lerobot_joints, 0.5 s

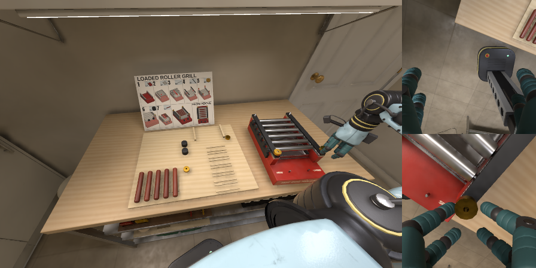R joints 90 130 -89 99 -89 91 -136, 162 -644 132, 1 0 -100, 25 -97 0, 28, tips 18 -23 131, 19 22 131, -19 18 130, -19 -18 130. L joints 6 126 23 105 134 -104 116, 348 339 388, 0 0 -100, 0 -100 0, 112, tips 19 66 131, 19 -66 131, -19 -66 131, -19 66 131. Torso joints 718. Base. Head -28 46. Camera 122 -39 559, 61 -33 -72, -48 -88 0
{"right_j1.pos": 89.6, "right_j2.pos": 130.2, "right_j3.pos": -88.7, "right_j4.pos": 99.0, "right_j5.pos": -89.2, "right_j6.pos": 90.8, "right_j7.pos": -135.6, "right_grip.pos": 25, "right_thumb_x.pos": 18.4, "right_thumb_y.pos": -22.7, "right_thumb_z.pos": 131.3, "right_index_x.pos": 18.6, "right_index_y.pos": 21.7, "right_index_z.pos": 131.2, "right_middle_x.pos": -18.6, "right_middle_y.pos": 17.8, "right_middle_z.pos": 129.5, "right_ring_x.pos": -18.6, "right_ring_y.pos": -18.4, "right_ring_z.pos": 129.7, "left_j1.pos": 5.8, "left_j2.pos": 126.1, "left_j3.pos": 22.7, "left_j4.pos": 105.3, "left_j5.pos": 133.9, "left_j6.pos": -103.6, "left_j7.pos": 116.5, "left_grip.pos": 100, "left_thumb_x.pos": 18.6, "left_thumb_y.pos": 66.1, "left_thumb_z.pos": 131.1, "left_index_x.pos": 18.6, "left_index_y.pos": -66.1, "left_index_z.pos": 131.0, "left_middle_x.pos": -18.6, "left_middle_y.pos": -66.1, "left_middle_z.pos": 131.0, "left_ring_x.pos": -18.6, "left_ring_y.pos": 66.1, "left_ring_z.pos": 131.0, "t1.pos": 717.5, "forward.pos": 0.0, "left.pos": 0.0, "turn_left.pos": 0.0, "pan.pos": -28.4, "tilt.pos": 45.8}

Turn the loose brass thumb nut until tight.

{"right_j1.pos": 89.3, "right_j2.pos": 131.1, "right_j3.pos": -88.3, "right_j4.pos": 104.3, "right_j5.pos": -89.0, "right_j6.pos": 90.7, "right_j7.pos": -131.2, "right_grip.pos": 22, "right_thumb_x.pos": 19.2, "right_thumb_y.pos": -18.0, "right_thumb_z.pos": 130.4, "right_index_x.pos": 18.6, "right_index_y.pos": 21.0, "right_index_z.pos": 131.0, "right_middle_x.pos": -18.6, "right_middle_y.pos": 20.6, "right_middle_z.pos": 130.8, "right_ring_x.pos": -18.6, "right_ring_y.pos": -21.0, "right_ring_z.pos": 131.0, "left_j1.pos": 6.1, "left_j2.pos": 126.0, "left_j3.pos": 22.6, "left_j4.pos": 105.3, "left_j5.pos": 133.8, "left_j6.pos": -103.8, "left_j7.pos": 116.4, "left_grip.pos": 100, "left_thumb_x.pos": 18.6, "left_thumb_y.pos": 66.1, "left_thumb_z.pos": 131.1, "left_index_x.pos": 18.6, "left_index_y.pos": -66.1, "left_index_z.pos": 131.0, "left_middle_x.pos": -18.6, "left_middle_y.pos": -66.1, "left_middle_z.pos": 131.0, "left_ring_x.pos": -18.6, "left_ring_y.pos": 66.1, "left_ring_z.pos": 131.0, "t1.pos": 717.0, "forward.pos": 0.0, "left.pos": 0.0, "turn_left.pos": 0.0, "pan.pos": -28.3, "tilt.pos": 45.8}
